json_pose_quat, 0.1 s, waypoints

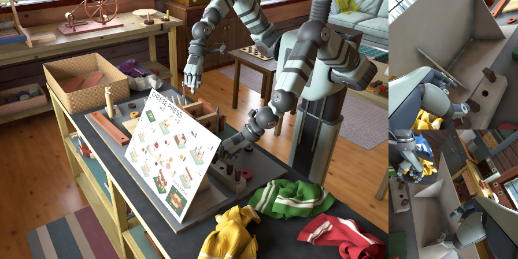R 564 -100 1127, 0 1 -100, 83 56 0, 23, tips 13 15 104, 13 64 105, 6 37 62, -8 34 56. L 578 113 955, -6 -20 -98, -95 31 -1, 24, tips 13 -14 104, 13 -64 105, 5 -37 63, -8 -34 56. Base. Camera 1167 745 1633, -48 -68 -55, -82 58 0
{"right": {"position": [0.564, -0.100, 1.127], "rotation": [0.001, -0.471, -0.882, -0.003], "gripper": 0.023, "thumb": [0.013, 0.015, 0.104], "index": [0.013, 0.064, 0.105], "middle": [0.006, 0.037, 0.062], "ring": [-0.008, 0.034, 0.056]}, "left": {"position": [0.578, 0.113, 0.955], "rotation": [0.082, 0.585, -0.805, 0.065], "gripper": 0.024, "thumb": [0.013, -0.014, 0.104], "index": [0.013, -0.064, 0.105], "middle": [0.005, -0.037, 0.063], "ring": [-0.008, -0.034, 0.056]}, "base": [0.000, 0.000, 0.000]}

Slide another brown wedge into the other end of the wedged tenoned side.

{"right": {"position": [0.565, -0.099, 1.126], "rotation": [0.000, -0.472, -0.882, -0.004], "thumb": [0.012, 0.015, 0.105], "index": [0.012, 0.065, 0.106], "middle": [0.006, 0.036, 0.062], "ring": [-0.008, 0.033, 0.055]}, "left": {"position": [0.575, 0.113, 0.953], "rotation": [0.080, 0.611, -0.785, 0.067], "gripper": 0.018, "thumb": [0.013, -0.019, 0.104], "index": [0.013, -0.060, 0.105], "middle": [0.005, -0.037, 0.062]}}
